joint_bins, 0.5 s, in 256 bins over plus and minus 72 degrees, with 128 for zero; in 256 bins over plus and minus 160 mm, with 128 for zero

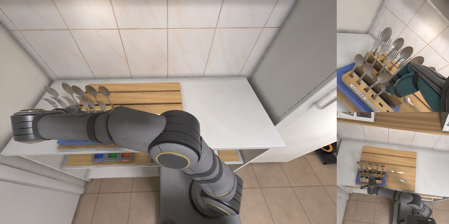R joints -62 28 19 74 -52 69 93, 295 487 170, 8 13 -99, 100 3 9, 0, tips 13 33 104, 13 47 106, 6 37 59. Torso joints 452. Base. Head -2 53. Camera 13 157 595, 60 -2 -80, -3 -100 0

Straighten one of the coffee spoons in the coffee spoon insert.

127 129 128 128 127 129 128 0 128 128 128 128 128 128 128 128 128 128 128 128 128 128 128
